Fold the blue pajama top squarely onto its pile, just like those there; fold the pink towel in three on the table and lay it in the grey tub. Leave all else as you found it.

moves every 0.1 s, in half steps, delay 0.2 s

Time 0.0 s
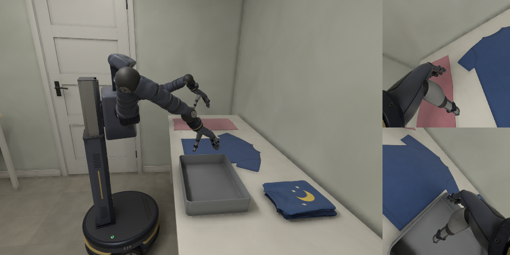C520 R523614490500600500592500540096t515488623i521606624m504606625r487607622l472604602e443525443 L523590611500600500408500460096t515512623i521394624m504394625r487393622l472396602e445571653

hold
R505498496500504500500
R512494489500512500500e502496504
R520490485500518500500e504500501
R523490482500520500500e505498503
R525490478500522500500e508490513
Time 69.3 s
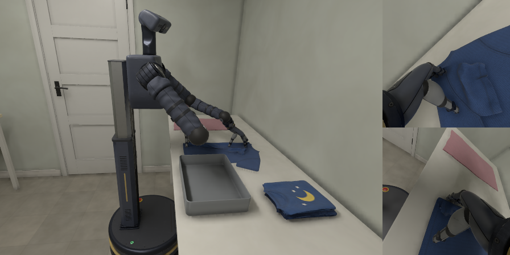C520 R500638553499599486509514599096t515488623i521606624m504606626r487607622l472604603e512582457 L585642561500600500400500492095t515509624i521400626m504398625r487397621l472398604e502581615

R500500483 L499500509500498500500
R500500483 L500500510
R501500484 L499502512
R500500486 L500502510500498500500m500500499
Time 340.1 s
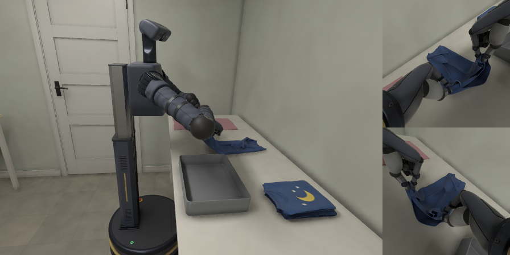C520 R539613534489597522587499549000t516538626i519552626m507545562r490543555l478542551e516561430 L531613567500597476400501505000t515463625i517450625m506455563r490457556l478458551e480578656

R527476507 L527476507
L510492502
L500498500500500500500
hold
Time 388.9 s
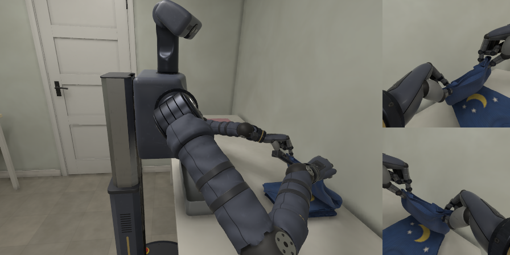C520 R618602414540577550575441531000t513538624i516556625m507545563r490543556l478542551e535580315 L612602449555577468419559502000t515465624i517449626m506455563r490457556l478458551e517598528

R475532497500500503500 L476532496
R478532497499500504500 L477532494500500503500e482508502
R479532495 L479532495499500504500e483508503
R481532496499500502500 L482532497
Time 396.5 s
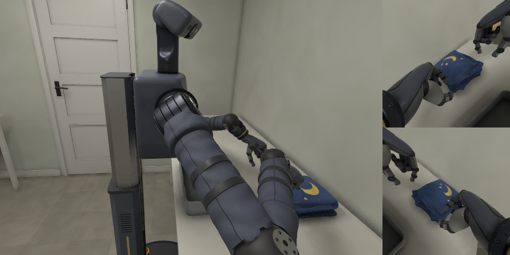C520 R588608405505597524588485544016t515525625i515569626m506543574r490540566l479539560e534568307 L581608448513597479402516514016t515475624i515432625m507456575r490460566l478461559e520593531

R531468487489498505500 L528470519509504509500
R528474488492496504500 L526474518507504507500
R517486493 L516484511
hold
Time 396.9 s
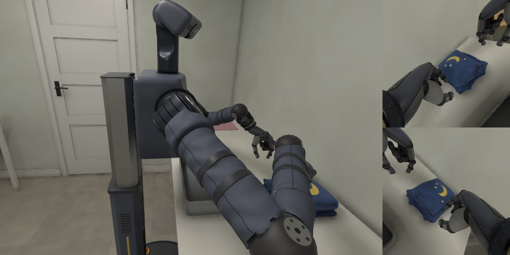C520 R594601401500599517588492547016t515525625i515569626m506543574r490540566l479539560e539564309 L586601452505599484402508519016t515475624i515432625m507456575r490460566l478461559e527586532

hold
hold
hold
R500500500
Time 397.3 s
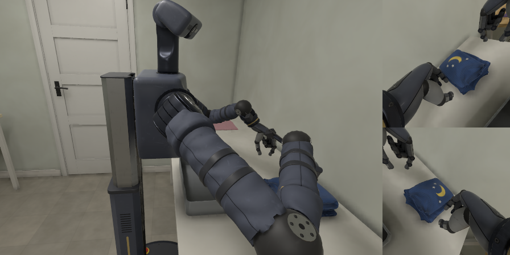C520 R595600401499599516587493548016t515525625i515569626m506543574r490540566l479539560e539564309 L587599453504599485402507520016t515475624i515432625m507456575r490460566l478461559e528586532

L500502500
R500500500
hold
L500500500
hold
Lt501500500i500499500
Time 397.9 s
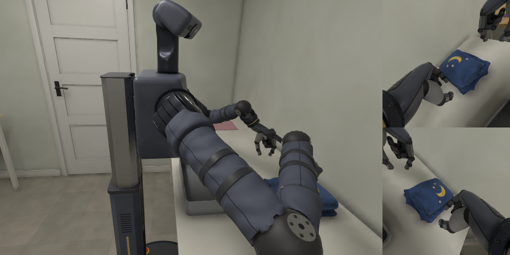C520 R595600401499599516587493548016t515525625i515569626m506543574r490540566l479539560e539564309 L587600453504599485402507520016t515475624i515432625m507456575r490460566l478461559e527586532

Lt515495500i500488501m499500502r500500501
Lt539477493i500466498m498489532r499500517l500501506
Lt549457478i503442484m496445551r496473548l497492530
Lt536443462i509445477m497401528r493422546l487458544
Lt503442456i509461476m500404493r493403515l480425523
Lt489462470i508483486r496425483l482430498
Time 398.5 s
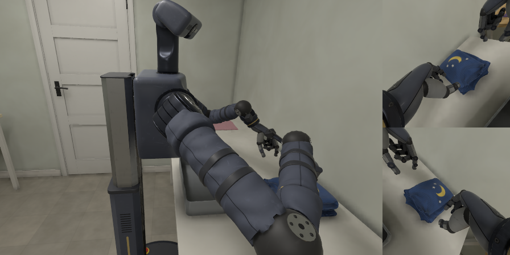C520 R595600401499599516587493548016t515525625i515569626m506543574r490540566l479539560e539564309 L587600453504599485402507520025t562445612i516385618m503426622r488449603l479459580e527586532

Lt487481485i504493492r499467480l495457482
Lt493494496m500495495r500489490l500485488
Lt496499501m500498498r500496496
Rt515506500i500507501m500500502r500500501 Lt498499501l500498497
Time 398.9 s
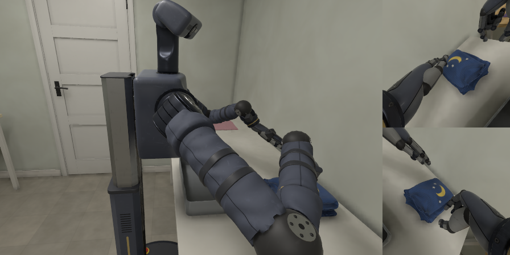C520 R595600401499599516587493548016t515525625i515569626m506543574r490540566l479539560e539564309 L587600453504599485402507520029t558397574i526358599m504348603r482358600l459380589e527586532

Rt539524492i501536496m498512532r499500517l500499506
Rt549543477i504558484m496555551r496527548l497508530
Rt535557462i510560473m495599529r493579546l487543543 Lt495498500
Rt502558455i508535480m500596493r493597515l481574525 Lt494498500
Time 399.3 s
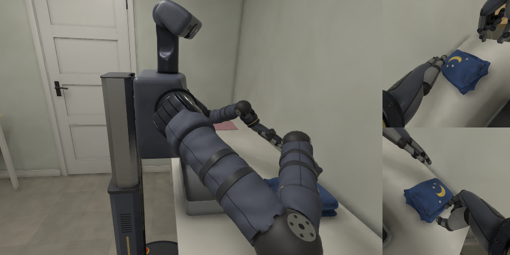C520 R595600401499599516587493548016t543538622i515591625m505547595r490539577l479538564e539564309 L587600453504599485402507520030t557397575i526357597m504347602r482355598l460377585e527586532

Rt486539470i507513490r496575483l482570497 Lt499499500
Rt489519484i504507493l492540483
Rt495505497m501505495r500511490l500512491 Lt504501500
R498502499t498501500r500504496l502507493
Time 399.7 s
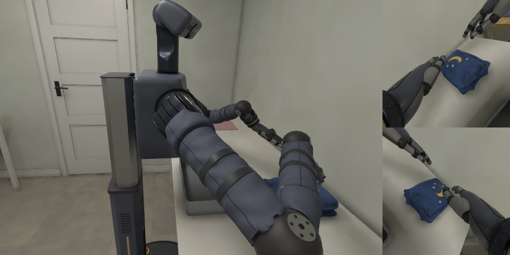C520 R595600401499599516587493548028t559601575i525638602m504651605r482638604l459613595e539564309 L587600453504599485402507520028t553395574i526357597m504347602r482355598l460377585e527586532

Re500492500 L500502500
R500502500e500486500 Lt499500500e495490504
Rl500501499e499482502 Lt501500500e492484504
Re496480502 Lt501500500e486480502
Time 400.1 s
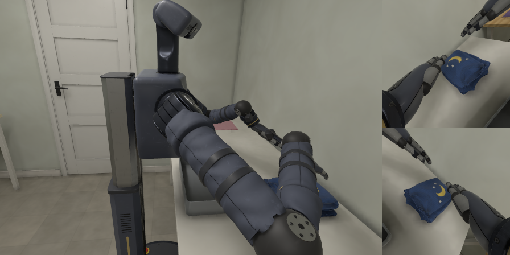C520 R595600401499599516587493548029t555604574i527643597m504654602r482645598l460622585e539563309 L587600453504599485402507520029t556396574i526357597m504347602r482355598l460377585e527585532

Re493478503 Lt501500500e484478501
Re493476503 Lt499500500e483476500
Re495478504 Lt501500500e484476501
Re496478502 Lt499500500e486478500
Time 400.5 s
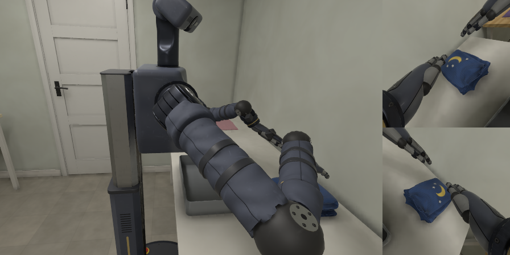C520 R595600401499599516587493548030t555604574i527643597m504654602r482645598l460623585e538558309 L587600453504599485402507520030t557396574i526357597m504347602r482355598l460377585e524580532

R500500500e496482502 Le488482499
R500498500e496486502 L498498499e491486499
Re499492502 Le496490499
hold
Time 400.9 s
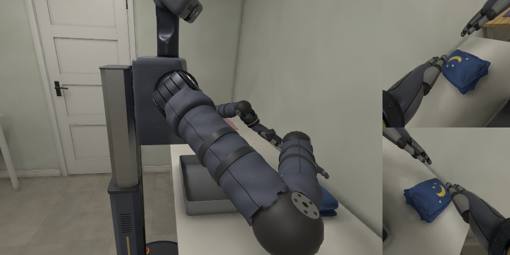C520 R595600401499599516587493548030t555604574i527643597m504654602r482645598l460623585e537554310 L587600453504599485402507520029t555396574i526357597m504347602r482355598l460377585e522576532

hold
hold
hold
R519510504499500494500 L522510500501500496500
R540522509500500490500 L545522502502500490500
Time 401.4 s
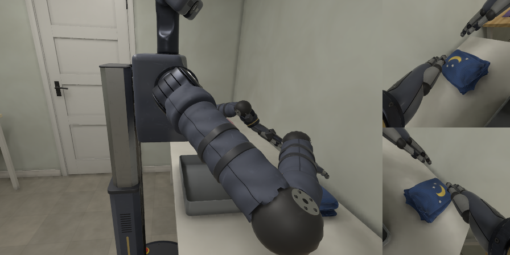C520 R595600401499599516587493548030t555604574i527643597m504654602r482645598l460623585e537554310 L587600453504599485402507520029t555396574i526357597m504347602r482355598l460377585e521576532

R554534513500500486500 L558532501505500486500
R560538515501500484500 L562538502504500483500
R559544517501500481500 L562546499504502483500
R555550519502500480500 L560550498504500481500
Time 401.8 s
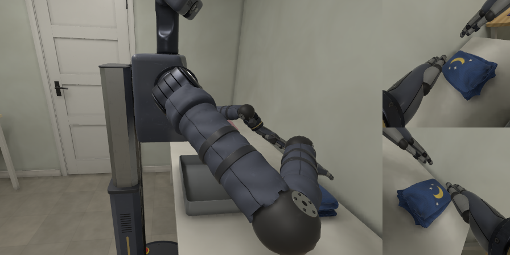C520 R604605403507599516587486548030t555604574i527643597m504654602r482645598l460623585e539559314 L597605453511599487403514520029t555396574i526357597m504347602r482355597l460377585e523578529

R551556518502500480500 L557556496504500481500
R549558517502500480500 L552560495505500479500
R543560518502500480500 L546562493505500479500
R536564518502500480500 L538564490504502481500
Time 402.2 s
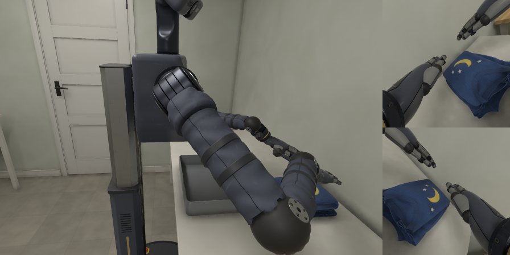C520 R617616407520596517584474548030t555604574i527643597m504654602r482645598l460623585e540568322 L610616453524597490406526521029t555396574i526357597m504347602r482355597l460377585e523582523

R529564518504498483500 L532564488500504483500e496522468
R523562516506496487500 L527564489498504486500
R520558514505496489500 L523558492496504488500
R514552512503496492500 L515552493497502491500
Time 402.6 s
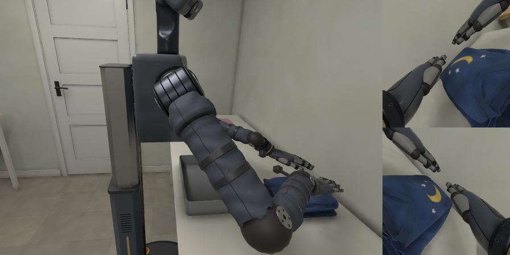C520 R625629410532593519579463548030t555604574i527643597m504654602r482645598l460623585e539578330 L619629451536593491410537523029t555396574i526357597m504347602r482355597l460377585e522587516

R507530507503498495500 L506532495
hold
hold
hold
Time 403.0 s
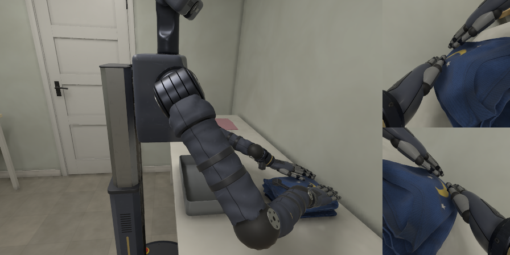C520 R627638413535591523576458549030t555604574i527643597m504654602r482645598l460623585e537582335 L622638449540591489412542524029t555396574i526357597m504347602r482355597l460377585e520590511

hold
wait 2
L499498502
hold
hold
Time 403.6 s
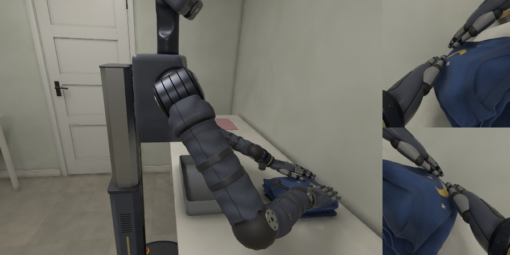C520 R627638413536591523576458549030t555604574i527643597m504654602r482645598l460623585e537582335 L622638449541591489412542524029t555396574i526357597m504347602r482355597l460377585e520590511

hold
R500504500 L500502500
R500508500 L500506500
R499510502 L500510500
R500512500 L500512500
